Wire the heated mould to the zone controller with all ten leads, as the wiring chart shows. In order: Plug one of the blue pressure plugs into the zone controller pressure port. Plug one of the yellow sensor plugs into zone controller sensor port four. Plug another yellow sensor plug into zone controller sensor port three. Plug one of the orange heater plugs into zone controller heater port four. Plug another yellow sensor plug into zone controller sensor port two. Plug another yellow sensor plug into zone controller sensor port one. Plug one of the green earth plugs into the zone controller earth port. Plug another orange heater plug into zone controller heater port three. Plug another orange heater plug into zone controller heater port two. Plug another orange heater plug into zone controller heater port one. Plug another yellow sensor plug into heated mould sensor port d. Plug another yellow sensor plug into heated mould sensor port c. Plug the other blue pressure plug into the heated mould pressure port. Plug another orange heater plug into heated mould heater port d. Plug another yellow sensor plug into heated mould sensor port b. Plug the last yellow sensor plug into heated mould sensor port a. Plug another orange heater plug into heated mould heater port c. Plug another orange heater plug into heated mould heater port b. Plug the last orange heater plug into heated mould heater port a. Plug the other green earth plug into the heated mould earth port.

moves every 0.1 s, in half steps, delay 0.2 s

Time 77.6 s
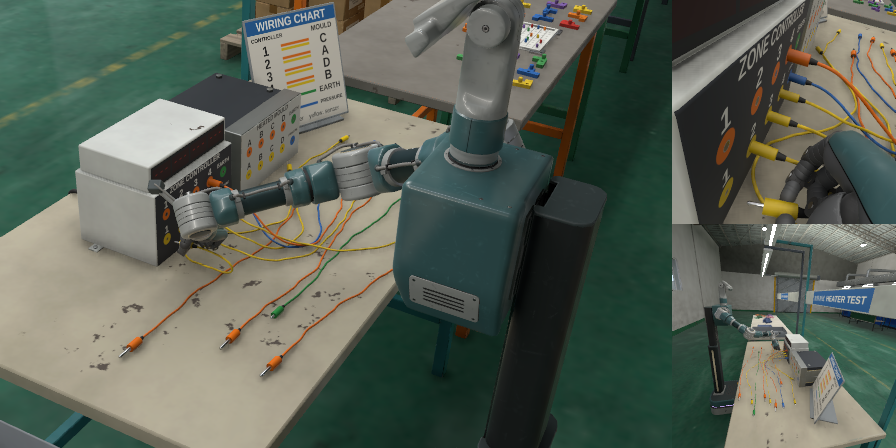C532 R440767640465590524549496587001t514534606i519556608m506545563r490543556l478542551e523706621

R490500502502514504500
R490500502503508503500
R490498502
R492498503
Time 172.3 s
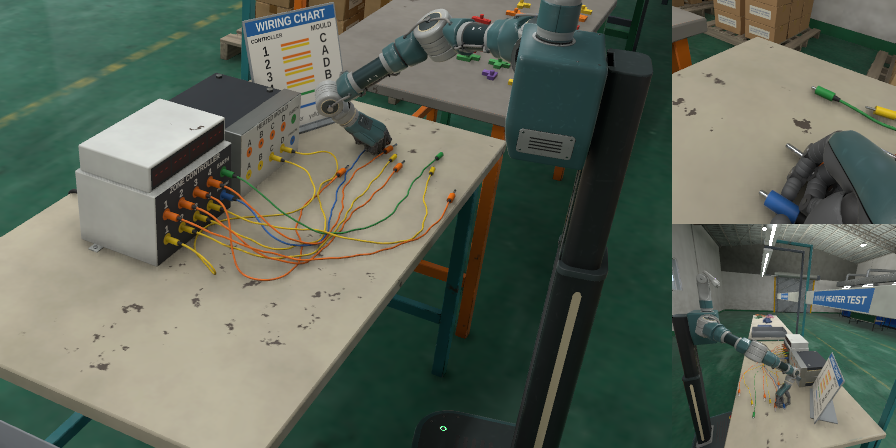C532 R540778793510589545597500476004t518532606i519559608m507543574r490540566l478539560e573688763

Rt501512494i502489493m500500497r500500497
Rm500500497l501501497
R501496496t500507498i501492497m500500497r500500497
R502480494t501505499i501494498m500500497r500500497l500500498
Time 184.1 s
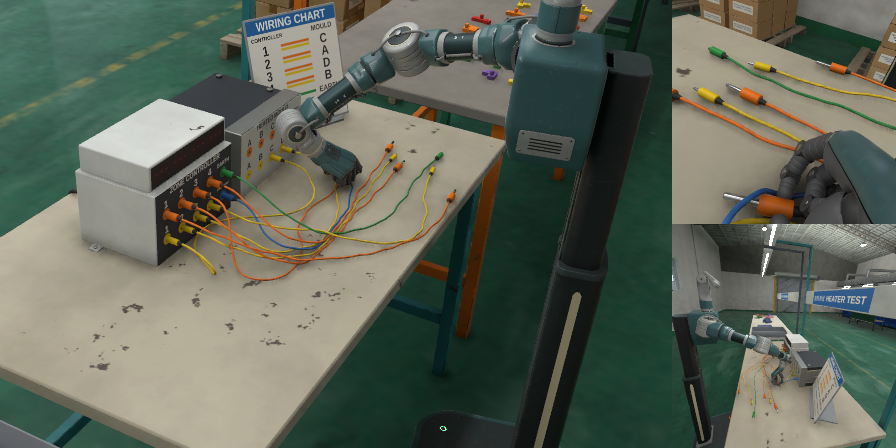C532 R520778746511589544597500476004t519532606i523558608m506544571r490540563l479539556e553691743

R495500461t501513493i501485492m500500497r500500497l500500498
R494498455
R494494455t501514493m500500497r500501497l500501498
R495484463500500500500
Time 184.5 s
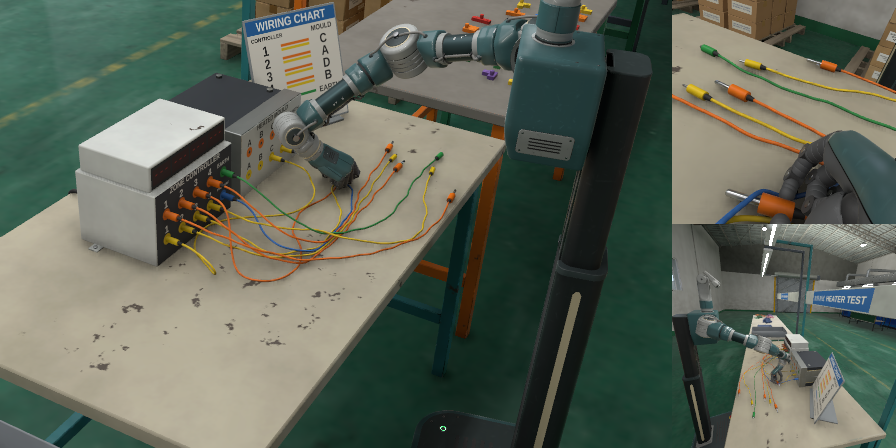C532 R518778740511589544597500476003t518533607i520557608m506544567r490540559l479540554e551691740

R496474475t501515492i502484491m500500497l500501498
R498472485m500501498r499501499
R499478492
R501486496
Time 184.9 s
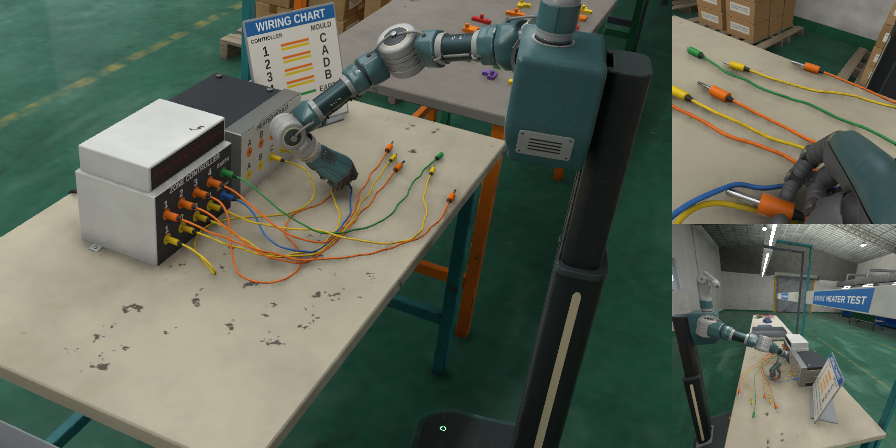C532 R517773734511589544597500476003t518532607i519557609m506544564r490541557l478541552e550689739

Rm500501499r500501499l500501499
hold
hold
R501482499
R500462500500496500500
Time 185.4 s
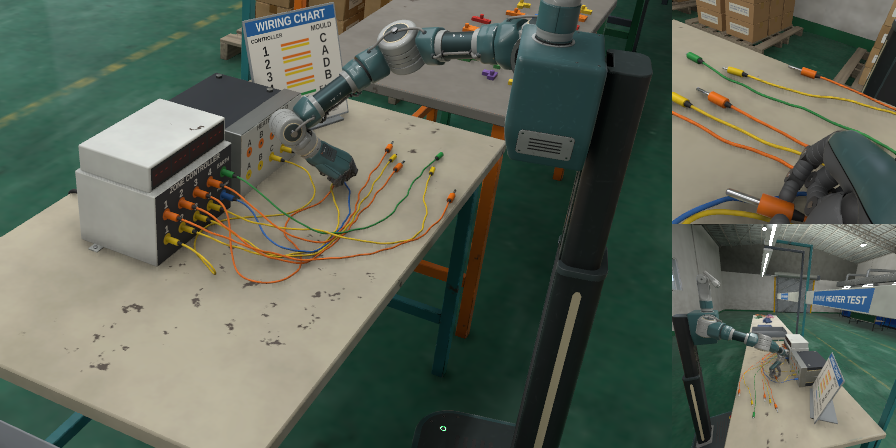C532 R517772734511589544597500476004t518532607i519557609m506545563r490542556l478542551e550688739

R497448503499480501500
R496446504497460503500
R495448506497450503500
R492454509496446502500
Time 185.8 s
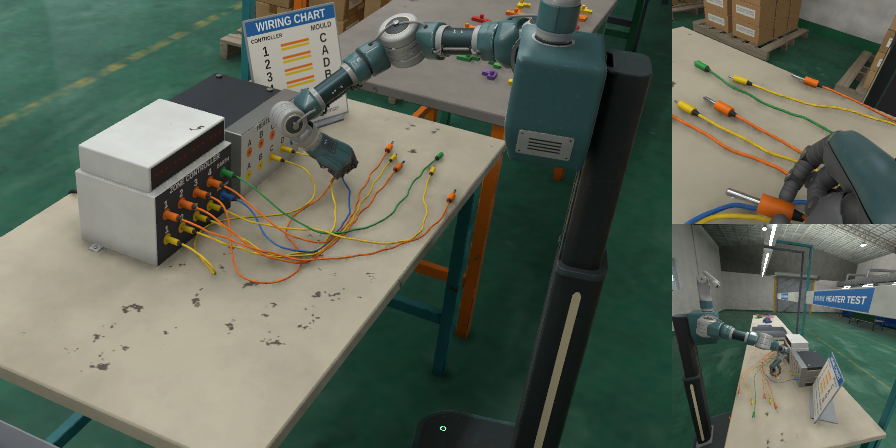C532 R516764734506590544599501486004t518532607i519557609m506545563r490542556l478542551e551681744

R488458511496444502500
R485460514497444503500
R483464517497446503500
R480468520496446502500
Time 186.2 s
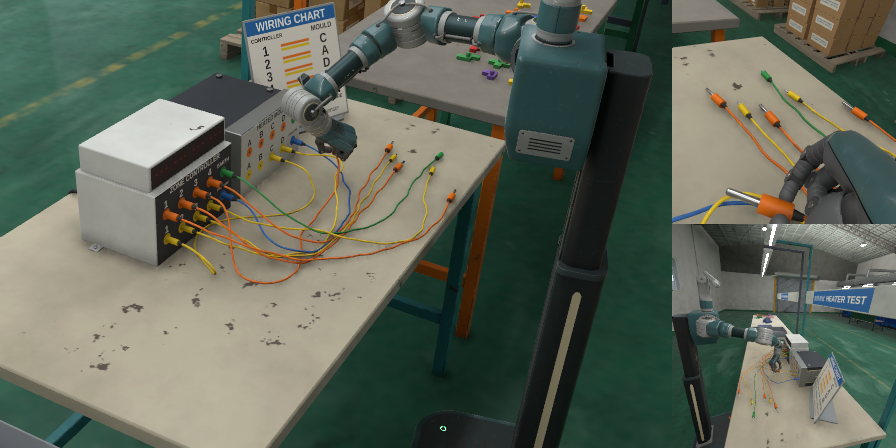C532 R513754737486591540596503527004t518532607i519557609m506545563r490542556l478542551e553671749

R476470521496446502500
R474472523497446503500
R472478523497446503500e529466528
R472486523496446502500e527468524
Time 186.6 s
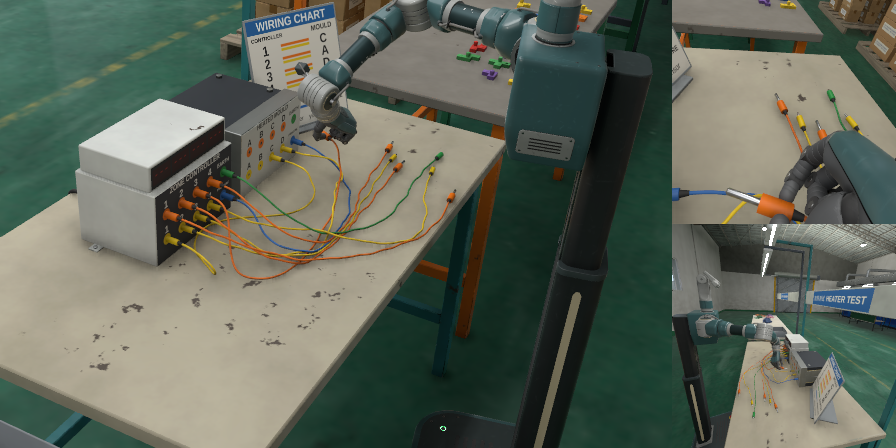C532 R507748741471591528577505563004t518532607i519557609m506545563r490542556l478542551e558664755

R473504519496452502500e522484520
R474518514497462503500e516502515
R477524511499478501500
R479522508
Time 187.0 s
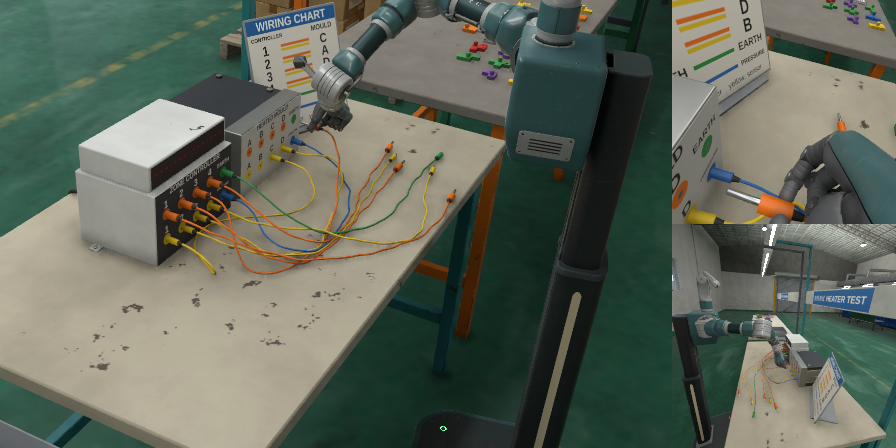C532 R501746746461591513549508587004t518532607i519557609m506545563r490542556l478542551e563660759

R489512504
R499504499
hold
hold
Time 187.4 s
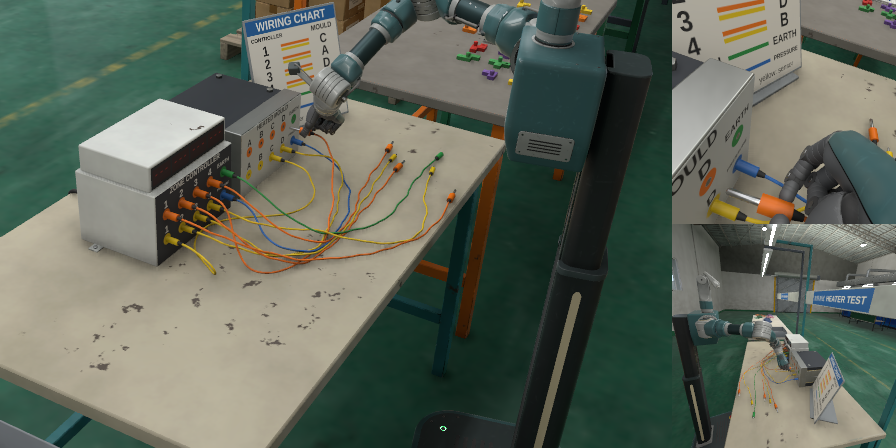C532 R496750748460591510543508590004t518532607i519557609m506545563r490542556l478542551e562662758

R493504502503504505500
R483506507503508508500
R483504507502506507500
R488500505
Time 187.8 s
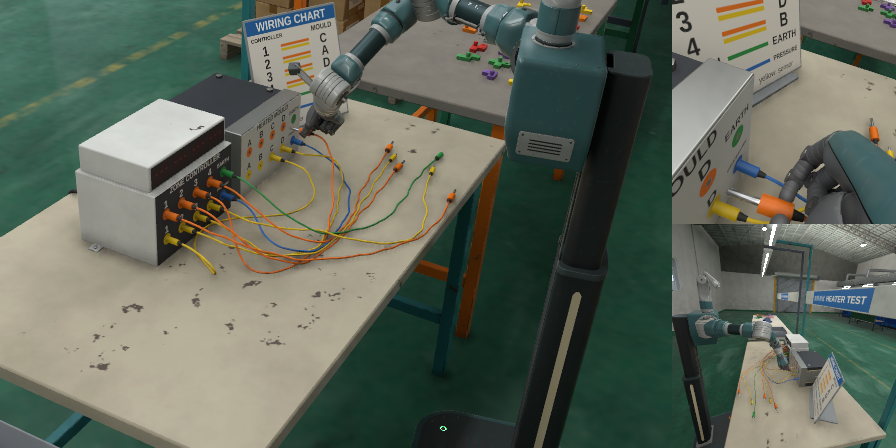C532 R496751748458590512544508589004t518532607i519557609m506545563r490542556l478542551e561663757

R492498503
R492498503
hold
hold
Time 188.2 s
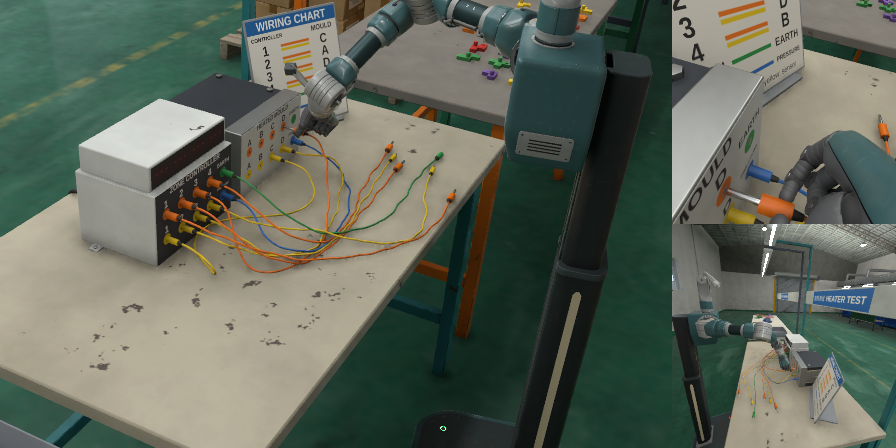C532 R492751750456589513546509588004t518532607i519557609m506545563r490542556l478542551e560664757

hold
R499498499t501518490i503482488r500501500
R493498499t503524484i505477482l500500501
R487498502t503525483i505476481
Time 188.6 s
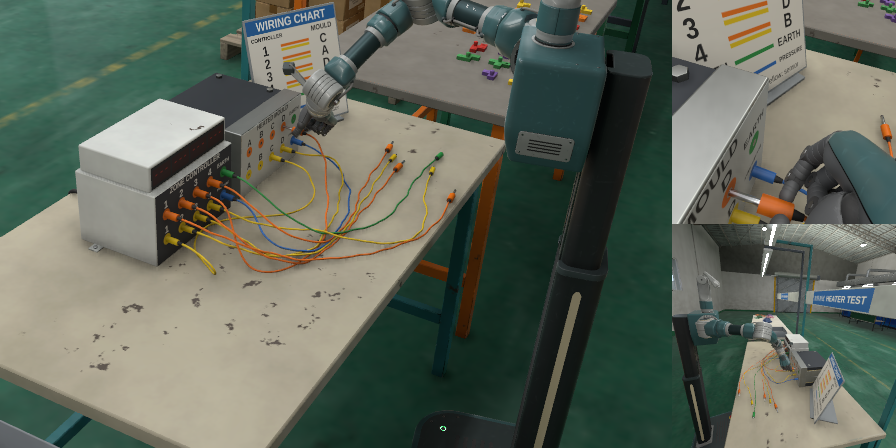C532 R492751750456589513546509588004t518532607i519557609m506545563r490542556l478542551e560664757

R485498505t503526482i506475480
R481498507l501500500
R475498507
R468498506
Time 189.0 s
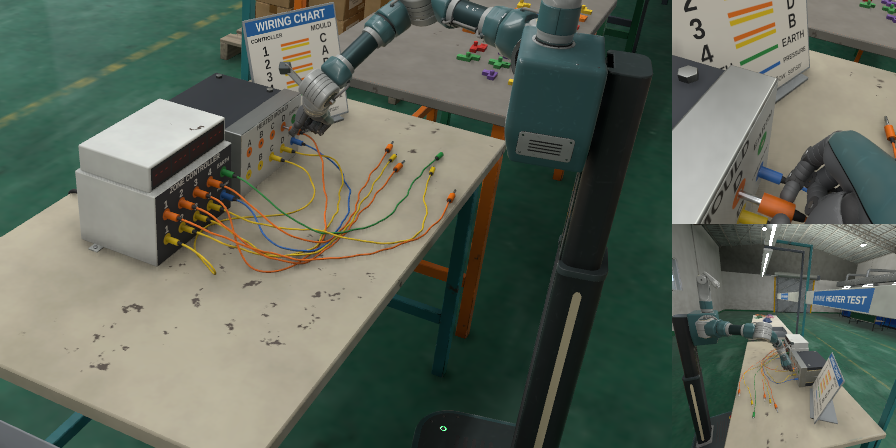C532 R489751751457589513546509588003t517533607i518557609m506545563r490543556l478542551e559664755

R467498501
R461498505
R461498508
R468498506t506523485
